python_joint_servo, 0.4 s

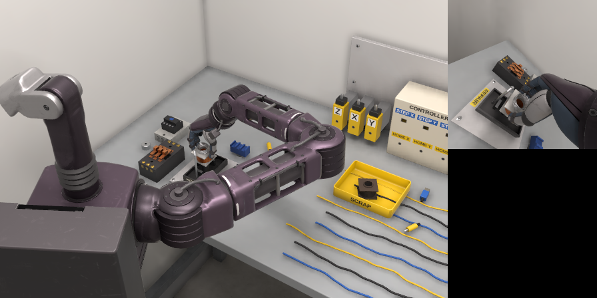R joints 92 59 -95 110 96 -50 -11, 481 -139 77, 0 0 -100, 51 86 0, 37, tips 16 15 105, 19 66 107, 3 63 107, -11 77 102, -23 78 91. Torso joints 609. Base. Camera -685 -349 1042, 77 11 -63, 10 -99 -4
arm.servo_j([1.605, 1.023, -1.663, 1.914, 1.675, -0.873, -0.189])
arm.gripper.move(0.037)
arm.move_thumb(0.016, 0.015, 0.105)
arm.move_index(0.019, 0.066, 0.107)
arm.move_middle(0.003, 0.063, 0.107)
arm.move_ring(-0.011, 0.077, 0.102)
arm.move_little(-0.023, 0.078, 0.091)
torso.move(0.609)
base.move(0.000, 0.000, 0.000)

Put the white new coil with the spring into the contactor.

arm.servo_j([1.564, 1.001, -1.637, 1.818, 1.837, -0.920, -0.347])
arm.gripper.move(0.023)
arm.move_thumb(0.016, 0.024, 0.104)
arm.move_index(0.019, 0.063, 0.107)
arm.move_middle(0.003, 0.056, 0.105)
arm.move_little(-0.024, 0.078, 0.091)
